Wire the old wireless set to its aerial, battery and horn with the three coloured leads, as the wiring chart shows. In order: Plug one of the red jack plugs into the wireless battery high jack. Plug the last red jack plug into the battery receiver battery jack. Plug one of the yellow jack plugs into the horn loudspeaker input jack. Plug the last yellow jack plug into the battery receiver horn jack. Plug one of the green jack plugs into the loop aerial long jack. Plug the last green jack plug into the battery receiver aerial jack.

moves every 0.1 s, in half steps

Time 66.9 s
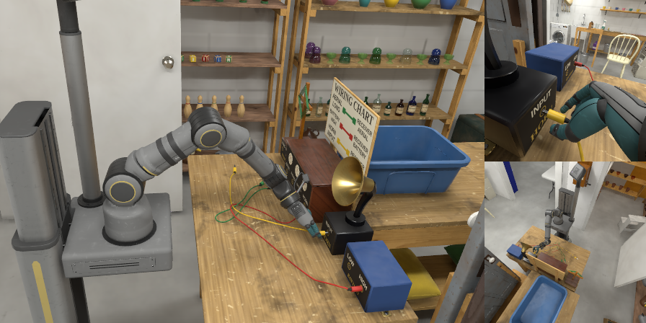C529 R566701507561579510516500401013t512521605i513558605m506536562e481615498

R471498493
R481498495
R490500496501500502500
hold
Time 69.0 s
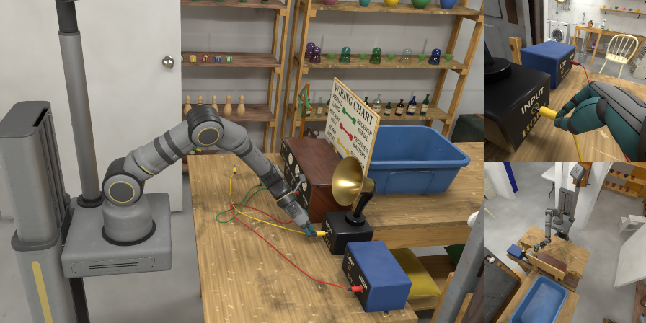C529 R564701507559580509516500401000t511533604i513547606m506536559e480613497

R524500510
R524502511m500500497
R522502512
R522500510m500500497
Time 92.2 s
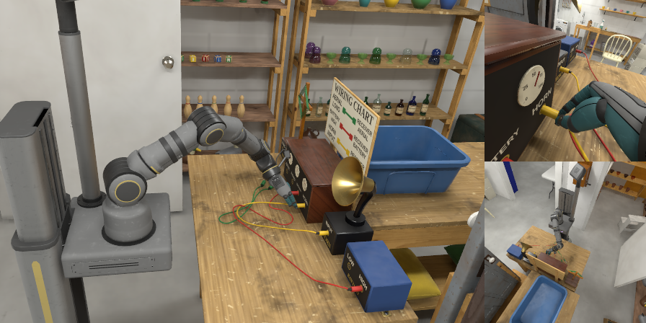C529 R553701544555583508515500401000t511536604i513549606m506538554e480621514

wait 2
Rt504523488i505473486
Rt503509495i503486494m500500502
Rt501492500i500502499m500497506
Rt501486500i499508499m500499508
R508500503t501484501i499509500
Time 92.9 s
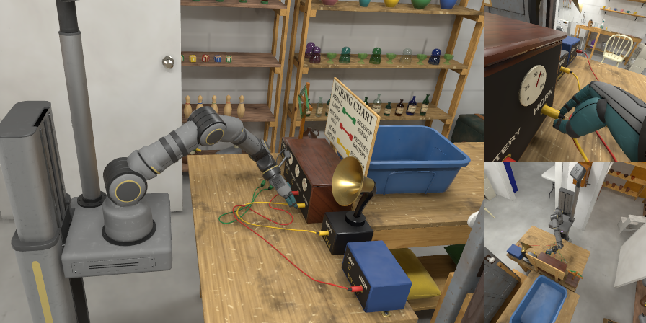C529 R553701544555583509515500401001t512530604i513552605m506536558e481621515

Rt501489501i500508500m500501504
Rt500496500
Ri500501500
R497496499t500501500i500498500
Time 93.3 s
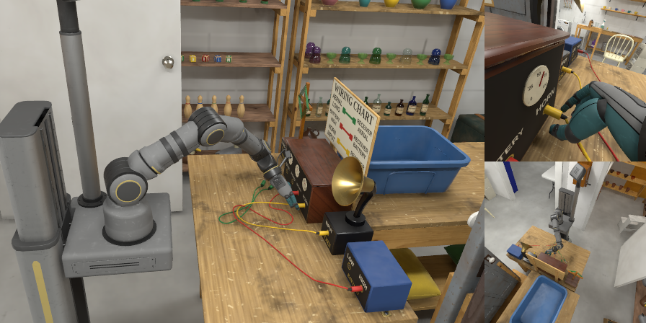C529 R554701544555583509516500401015t513521604i513560605m506537562e481621515

R495490498
R488480496
R476468495
R462460498500496500500
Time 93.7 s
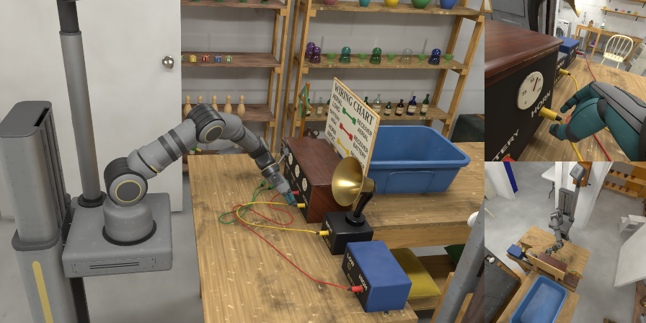C529 R552698544555583509516500401014t513521605i513558605m506537562e479619514

R451458508500488500500
R447464524500474500500
R451474542500460500500
R454486561500446500500
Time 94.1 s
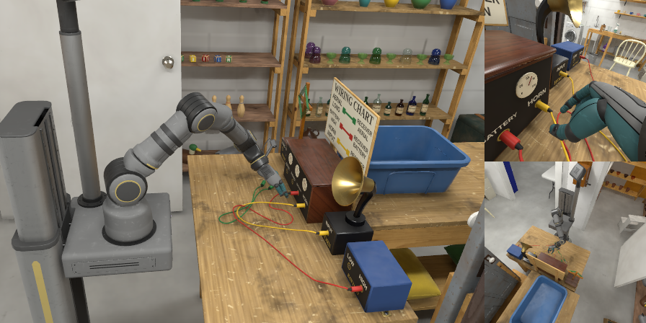C529 R543692549553583518532500405014t513521605i513558605m506537562e474610511

R458496570500438500500
R460502575500436500500
R461506577502434499500
R463510576502434499500
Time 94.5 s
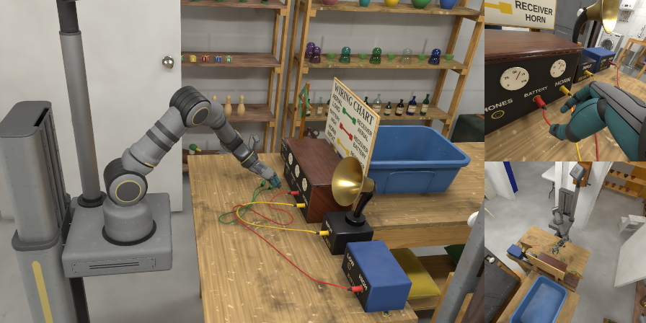C529 R537693561545583534561500421014t513521605i513558605m506537562e470606511

R463514576502434499500
R465520576502434499500e503502497
R466524575502436499500e510508498
R471522564503446501500
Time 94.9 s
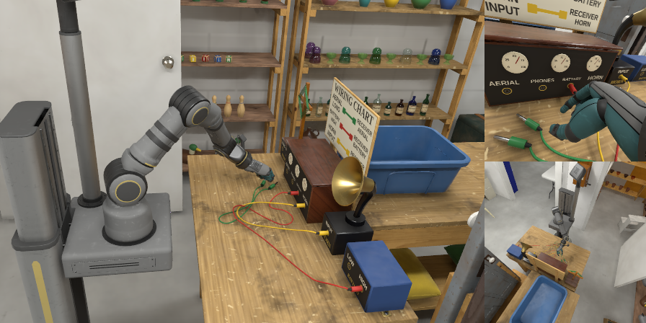C529 R529696576527582550588500453014t513521605i513558605m506537562e469606510

R477518549503458501500
R486510530500474500500
R493506514500486500500
hold
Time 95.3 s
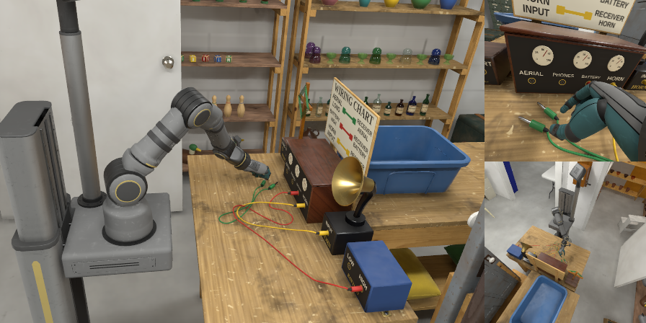C529 R526698582519582553594500467014t513521605i513558605m506537562e470607511

hold
hold
R504504505
R505512511
R509524522
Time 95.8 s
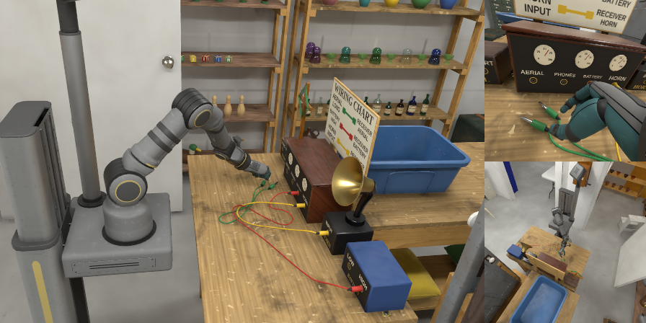C529 R527699583519582554595500467014t513521605i513558605m506537562e471608511

R512532530
R513538531502498499500
R510542528
R506540519
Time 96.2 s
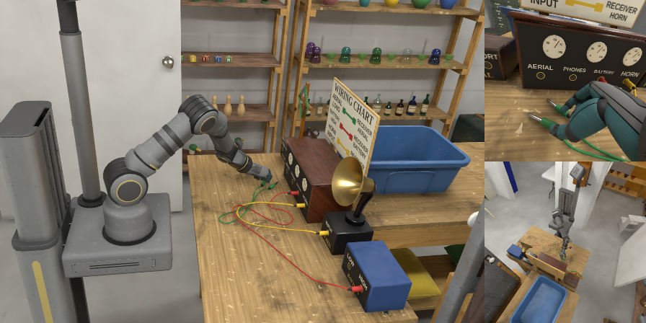C529 R529705588518582554595500468014t513521605i513558605m506537562e475614516

R503536512
R502526504
R503516501
hold
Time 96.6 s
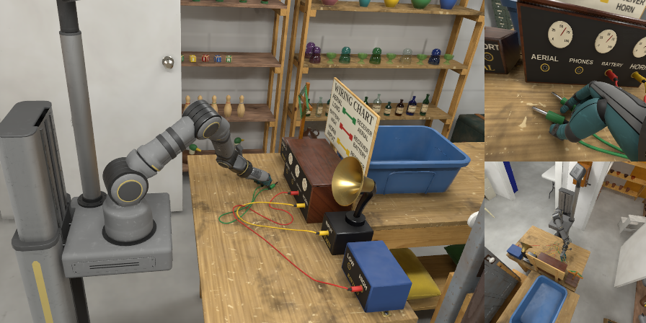C529 R529710589518582554595500468014t513521605i513558605m506537562e477618518

hold
R499502498
hold
hold
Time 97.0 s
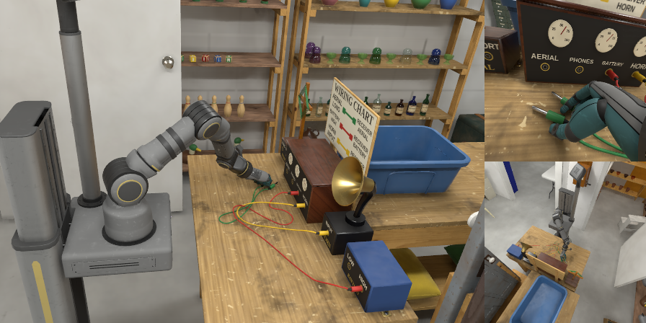C529 R529711589518582554595500468013t513521605i513558605m506537562e477618518

Rt499500500
Rt499505500i500495500
hold
R502504499i500495500
R502506499t499505500i500495500
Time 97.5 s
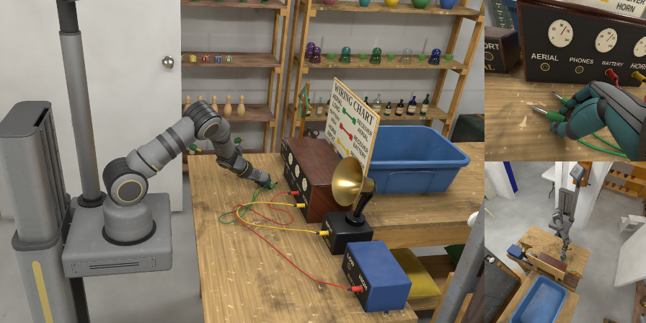C529 R529711589518582555595500468008t514525605i513554605m506537562e477618518

R501508497t499505500i500495500
Rt499505500i501494500
R497510499t499506500i501493500
R498510501t499506498i501494498
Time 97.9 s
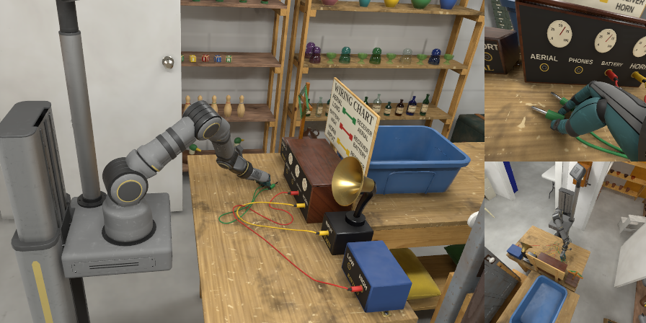C529 R529711589519582555595499468004t514527605i513551606m506537562e477619518

R498510501499500503500t500514495i502486494m500500498
Rt500522490i503478489m500500497
Rt501522490i504476488
Rt500522490i503476489m500500497
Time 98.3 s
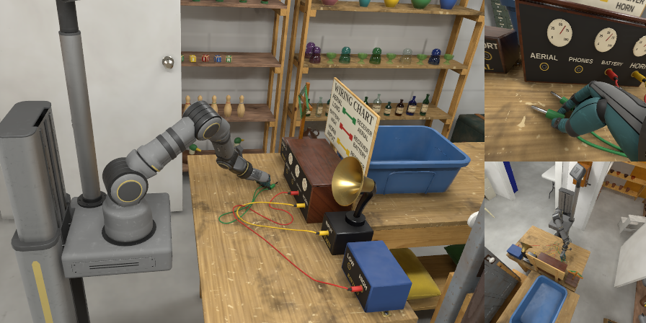C529 R529711589519582554595500468001t515530604i515550606m506537560e477619518

hold
R498502501t501522491m500500497
R497492499
R499472498
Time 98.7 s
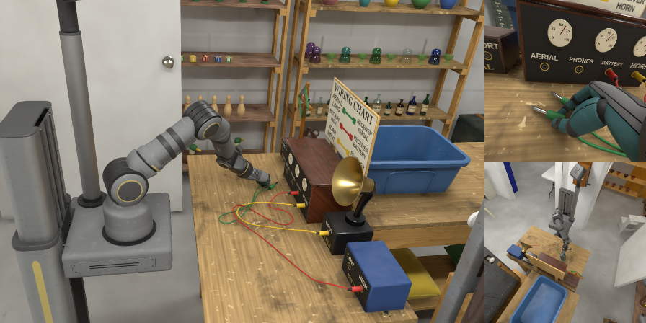C529 R529710589518582554595500468001t514529604i514550606m506537556e477618518

R501450493500502500500m500500498
R505434476500512500500t501516494i502483493m500500498
R509430455500524500500t501510497i501489496m500500498
R512438426500540500500m500500498
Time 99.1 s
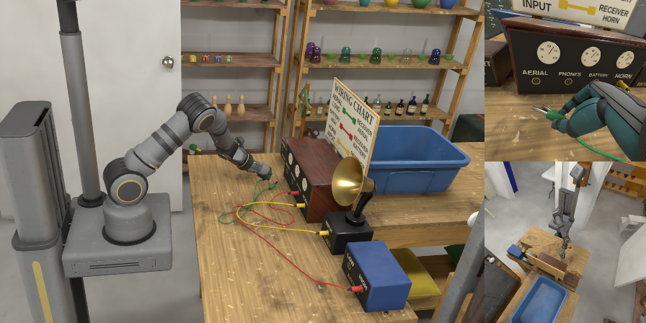C529 R530700585523582553592500460002t514528605i513549606m506537554e473612515

R514448405500550500500t501512496i502488496m500501498
R515460392500558500500t501515495i503486495
R517468386501562502500t501517494i503483494
R517474385499564503500t501519493i503481492
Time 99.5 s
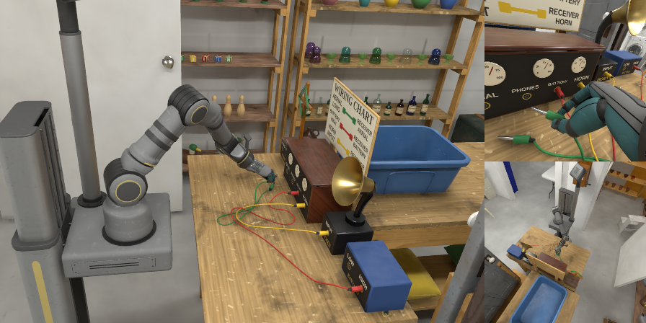C529 R533693567538582543574501433002t514529605i514549606m506538553e469605510

R517480385498564501500t502521491i503479490
R519484386498564501500t502523490i503477489
R519490386498564501500
R518496388498564501500
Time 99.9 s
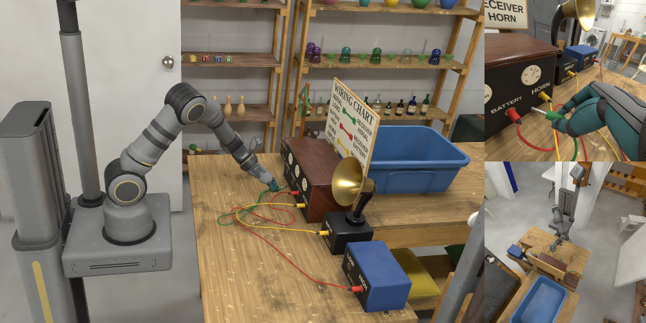C529 R536691547551582526545501411002t514529605i514549606m506538553e467603507

R517500395500558500500t503523490
R515502416500548500500
R511502439498534501500t503520492i503481492
R508502466498520501500t502514495i502487495
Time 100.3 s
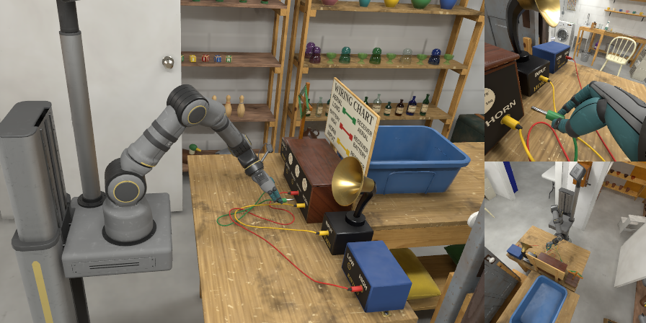C529 R539691533556582512520501402002t514529605i514549606m506538553e469603506

Rt501511496i501490496
hold
hold
R499500498
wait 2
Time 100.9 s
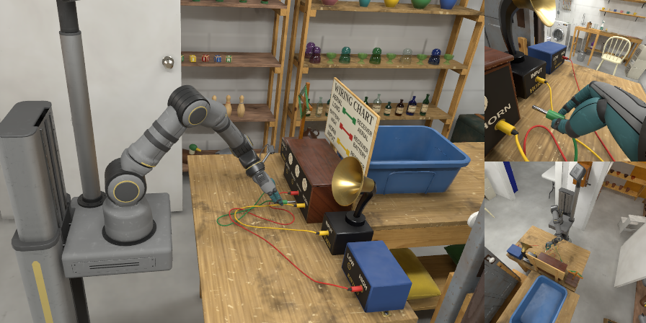C529 R539691532556582510517500402003t514529604i513550605m506538553e469604506

B500502500
B500508500
B500517500
B500527500
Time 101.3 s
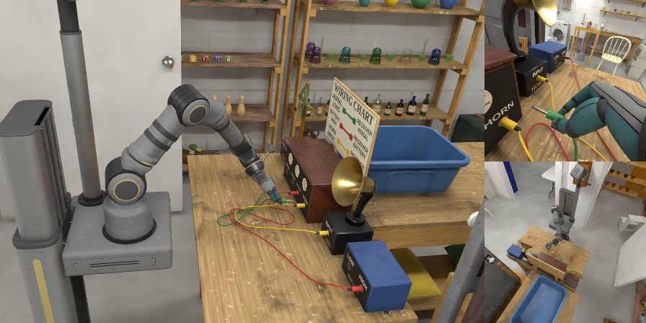C529 R538691535556582510517501402003t514529604i513550605m506538553e469604509

B500536500
B500543500
B500550500
B499557500
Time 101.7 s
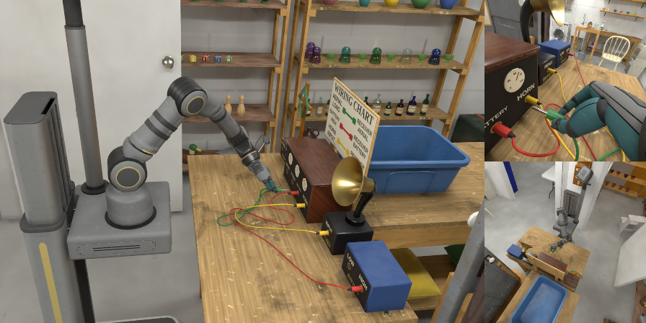C529 R535691552556582510517500402003t514529604i513550605m506538553e466604526

B499563500
B500567500
B500570500
B500571500
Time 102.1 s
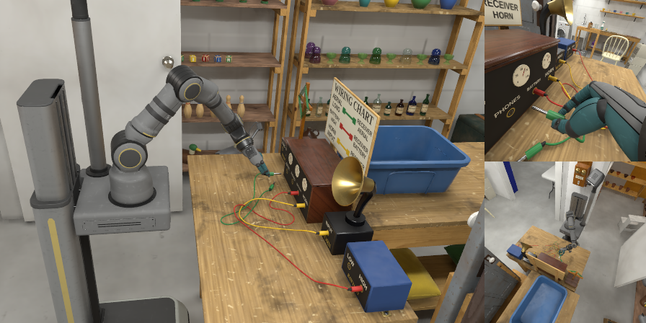C529 R530691580556582510517500402003t514529604i513550605m506538553e461604554

B500572500
B500571500
B499569500
B499566500
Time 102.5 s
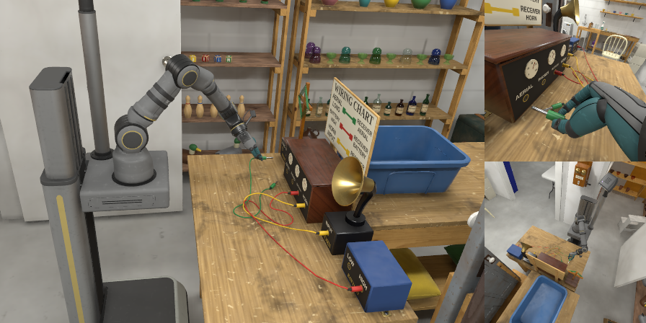C529 R525691610556582510517500402003t514529604i513550605m506538553e455604583

B500562499
B500556499
B500549500
B500542500
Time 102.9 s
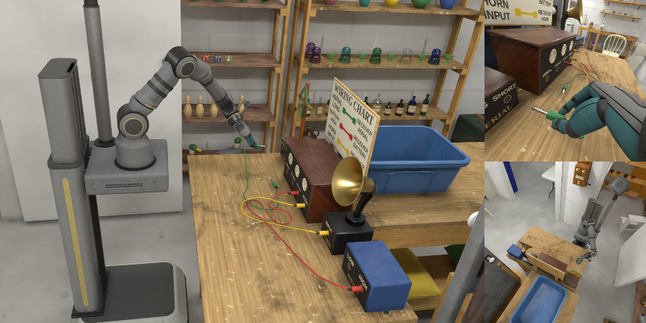C529 R521691633556582510517500402003t514529604i513550605m506538553e451604607

B500534500
B500525500
B500516500
hold
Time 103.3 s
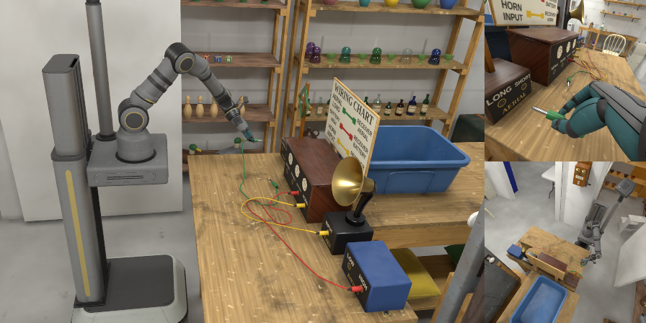C529 R519691644556582510517500402003t514529604i513550605m506538553e449604618

hold
hold
hold
hold
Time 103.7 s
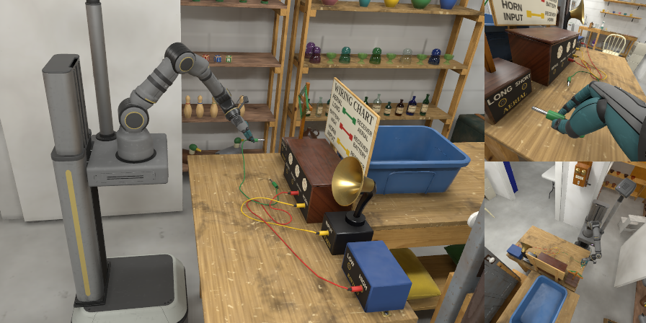C529 R519691644556582510517500402003t514529604i513550605m506538553e449604618

R513508501
R530518500
R554532503500502500500
R568542506
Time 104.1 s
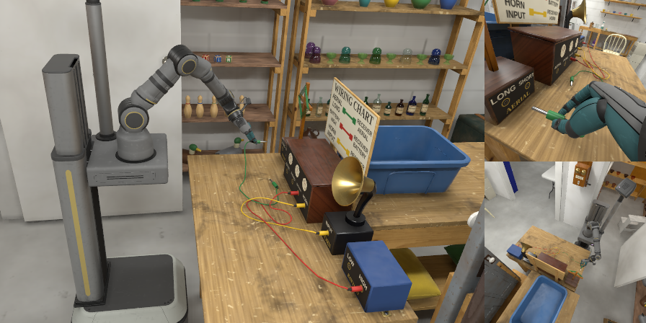C529 R523694645556582510517500401003t514529604i513550605m506538553e452607619

R571542509
R564536508t502513496i502486495
R550522505t502515495i503484494
R534514503t502518494i503482493
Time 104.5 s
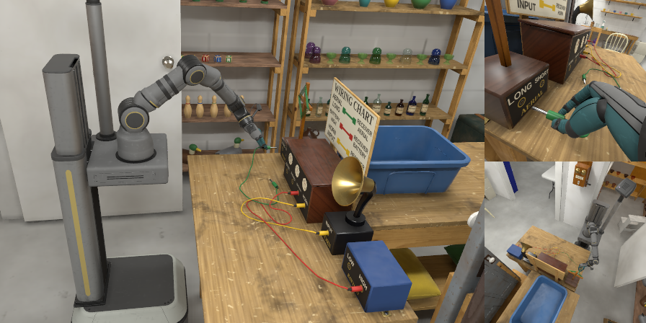C529 R534700646556583509516500401002t514529604i513549605m506538553e459616622

R520506500t502516495i503484494
Rt501511497i502489496
hold
hold
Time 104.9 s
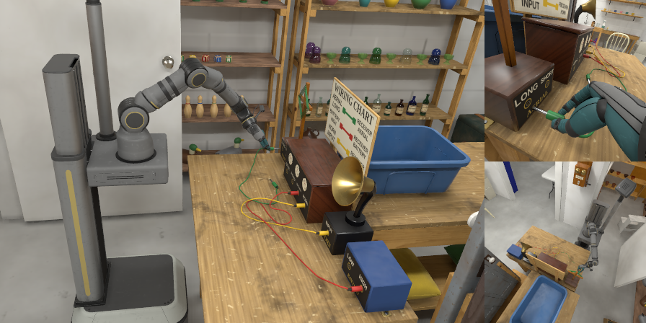C529 R537701646556582509516500401003t514528605i513549606m506538553e460618622

R502496499500504496500
R506496500
R509496501500504496500
R513498499
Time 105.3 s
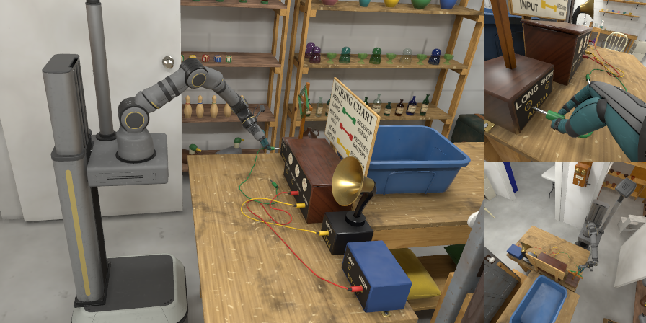C529 R537701646558581508515500401003t514528605i513549605m506538553e460618623

R513498501
R513500501
R516500502
R516498502
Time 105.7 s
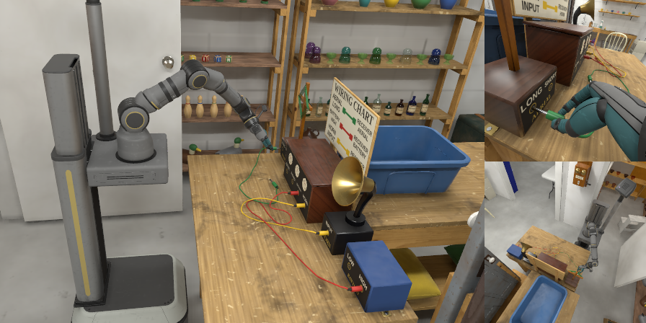C529 R540701647558581508514500401003t514528605i513549605m506538553e461620623

hold
hold
hold
hold
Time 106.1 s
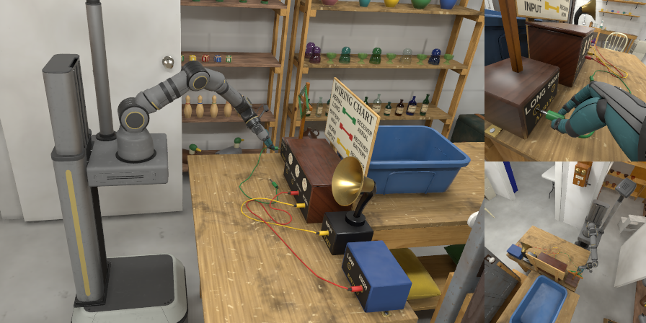C529 R541701647558581508514500401003t514528605i513549605m506538553e462621623

R505500502t502514495i502487495
R509502505
R513502505
R516502506t502515495i503485495
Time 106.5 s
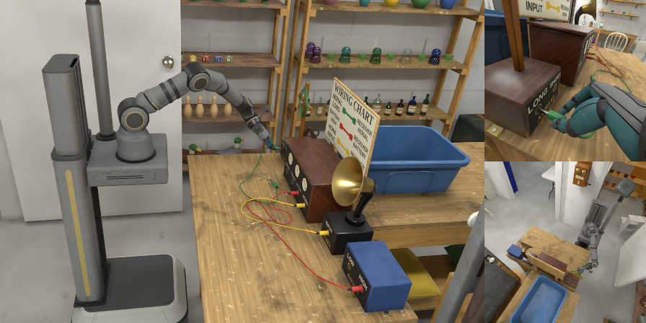C529 R542701648558581508514500401002t514529604i513550606m506538553e462622624

R518502506t502517494i503482493
R518502507t503519492i504479491
R519502509t505521491i505476489
R522502510t506523490i506473487
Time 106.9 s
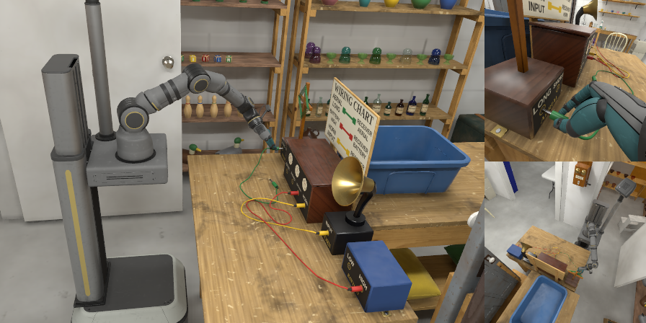C529 R544701648558581508514500401001t512531604i513551606m506538553e463624624

R523504512t506525488i506470484
R523504514t504525488i506471485
R524506516
R524506516
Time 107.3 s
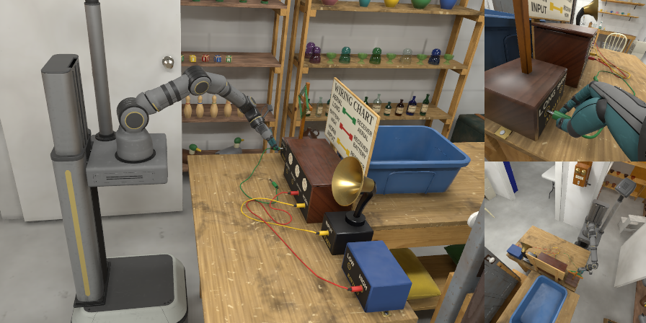C529 R545701649558581507513499401000t509534603i513554606m506538553e464626625

R523506514
R525506513
R524506511
R519506509
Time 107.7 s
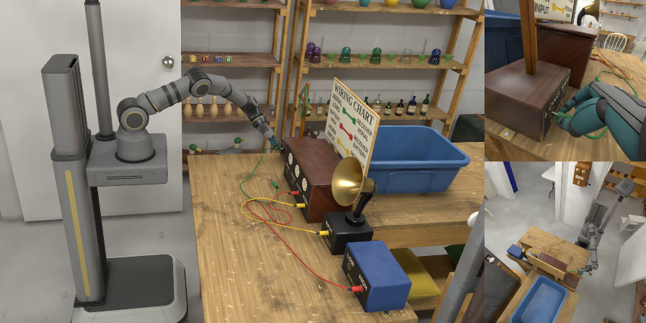C529 R547701649558581507513499401000t508536602i512555606m506538553e464628626

R512504502
R505502496
hold
R505502496
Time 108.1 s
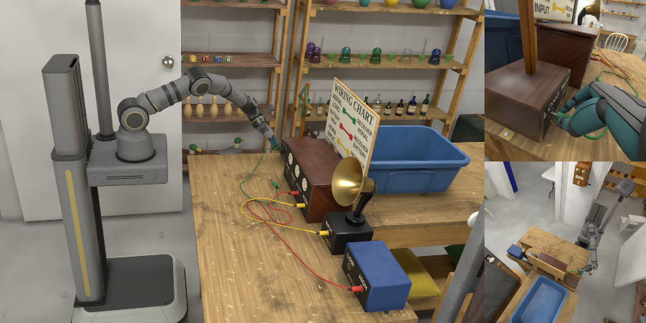C529 R547701649558581508514500401000t508535602i512554606m506538553e464627625

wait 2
R506502500
hold
Rt503511496i503483495
Rt500501500i500499500
Rt500499500i500501500
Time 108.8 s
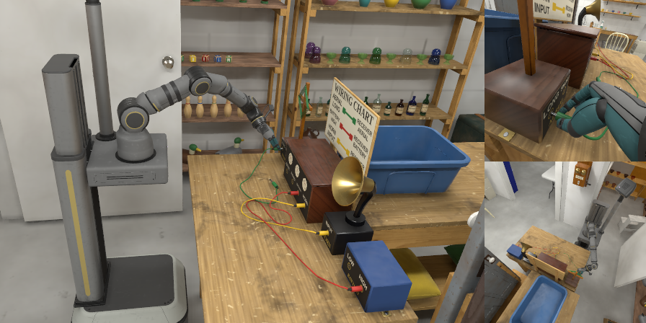C529 R547701649558581508514500401000t508534603i513555607m506538553e464626625

Rt501499500i500501500
Rt501498500i500501500
Rt501498500i500502500
Rt502491501i500505499m500499504
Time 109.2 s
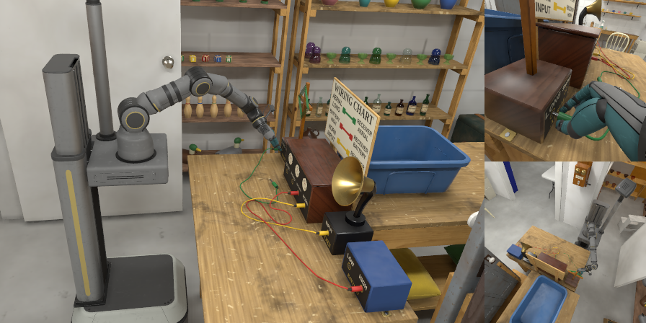C529 R548701649558581508514500401004t508531603i512557607m506538553e464626625

Rt503490501i500503499m500499503
Rt503492501i500500499m500500505
Rm500500505
Rm499500505
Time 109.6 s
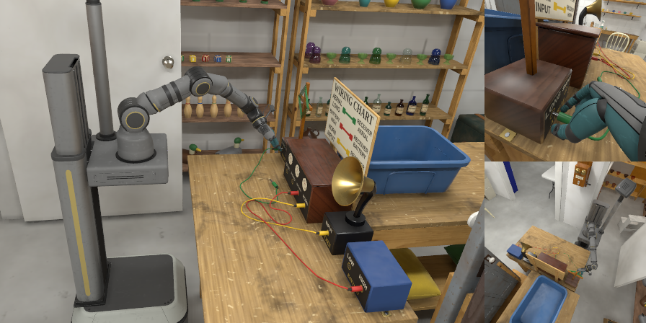C529 R548701649558581508514500401013t512522604i512559606m506537558e464626625

Rm499500502
R495498498t501499500i500499500m500500502
R487498495
R477500492
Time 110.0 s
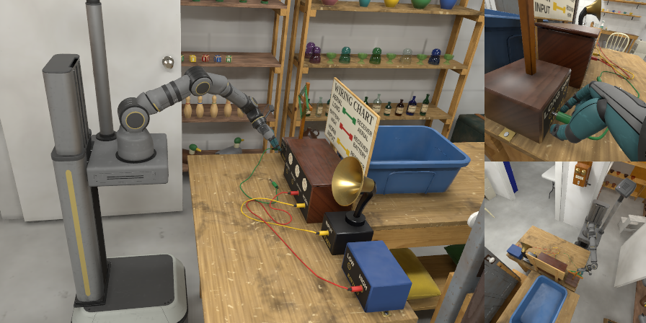C529 R547701649558581508514500401014t512521604i513558606m505537561e464626625

R467500490499498503500m500500501
R465500489
R467498488500498504500
R475498491m500500501
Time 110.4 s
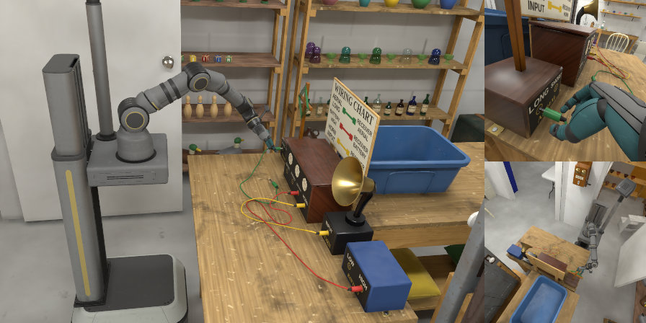C529 R542701647557582509515500401014t513521604i513558606m506537562e462621623

hold
hold
R499500498
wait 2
R501500497t500504500i500494500
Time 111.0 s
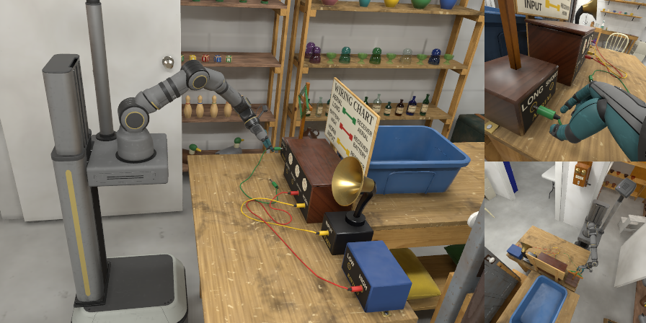C529 R540701647556582509515500401014t513521604i513558606m506537562e461620623

R501502497
Ri500493500
Rt500504500i501493499
R502500499500498500500i501493499
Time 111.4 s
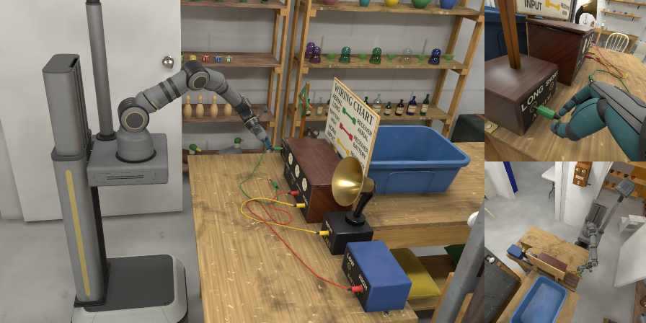C529 R540701647556582509515500401006t513525604i513550606m506537562e461620623

Rt500503500i501494500
Rt500504500i500497500
R499498498500500500500i500501500
Rt500505500
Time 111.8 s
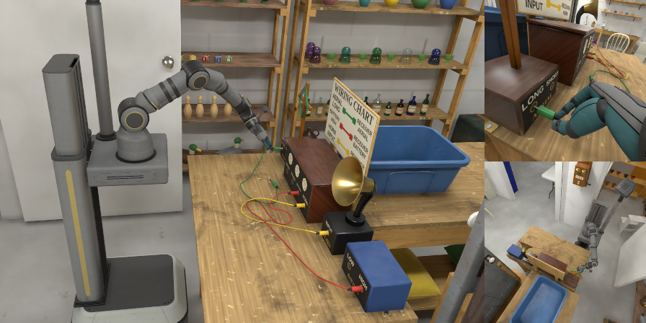C529 R540701647556582509516500401002t513528605i513547606m506537562e461620623

R502500499t500505500
R506500500t500505500
R512500502t500506500
R516500502t500507500
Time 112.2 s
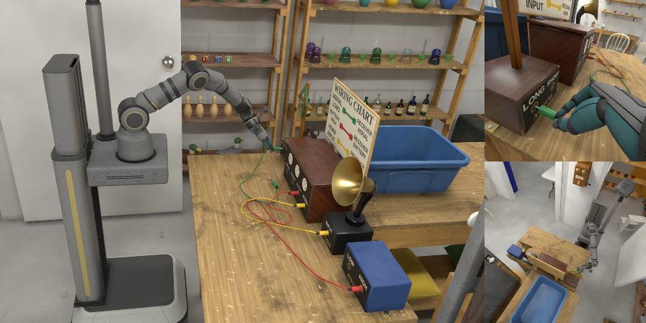C529 R541701647556582509516500401000t512531605i513549606m506537562e462621623

R517500504t500507500
R518500506t502512495i502488496m500500499
R520500507t503510496i502488497m500500497
R523500508t503511496i502487497
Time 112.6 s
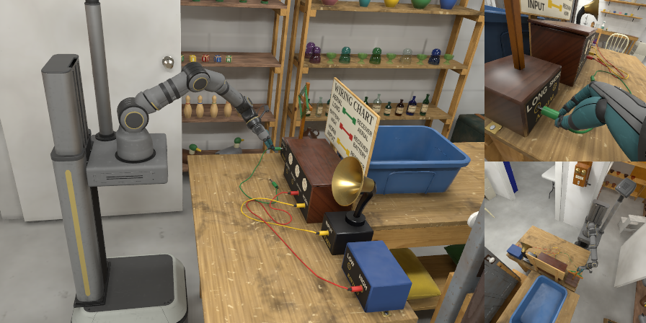C529 R542701647556583508515500401000t510534605i513551606m506537561e462622623

R525500509i502486497
R521500509t502511497i502486496m500500499
R518500507t502512496i502484495m500500499
R513500505t503514495i503483494m500500498
